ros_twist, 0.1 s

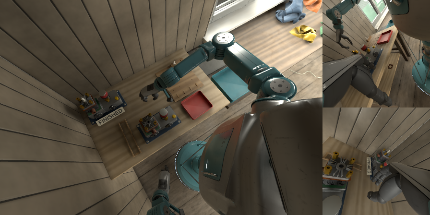R 511 -158 230, 0 0 -100, 92 38 0, 29, tips 15 25 124, 24 69 126, 7 68 125. L 280 182 173, 0 0 -100, -34 94 0, 64, tips 15 7 124, 15 -100 125, 7 -44 75. Base. Camera 303 118 993, 16 -31 -94, -92 -39 -3

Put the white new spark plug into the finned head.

right_twist: {linear: {x: 0.002, y: -0.270, z: -0.059}, angular: {x: 0.08, y: -0.03, z: -0.15}}
right_gripper: {position: 0.029}
right_thumb: {thumb_x: 0.000, thumb_y: 0.000, thumb_z: 0.000}
right_index: {index_x: 0.000, index_y: 0.000, index_z: 0.000}
right_middle: {middle_x: 0.000, middle_y: 0.000, middle_z: 0.000}
left_twist: {linear: {x: 0.000, y: 0.000, z: 0.000}, angular: {x: 0.00, y: 0.00, z: 0.00}}
left_gripper: {position: 0.065}
left_thumb: {thumb_x: 0.000, thumb_y: 0.000, thumb_z: 0.000}
left_index: {index_x: 0.000, index_y: 0.000, index_z: 0.000}
left_middle: {middle_x: 0.000, middle_y: 0.000, middle_z: 0.000}
cmd_vel: {linear: {x: 0.000, y: 0.000}, angular: {z: 0.00}}
